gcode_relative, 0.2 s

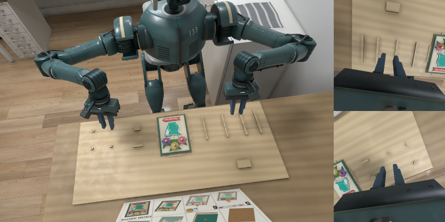R 403 -329 105, 29 -8 -95, -28 -96 0, 22. L 435 167 107, 31 -4 -95, -16 -99 -1, 22. Base. Camera 821 -126 851, -51 3 -86, 16 99 -5

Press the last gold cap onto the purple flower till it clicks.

M2
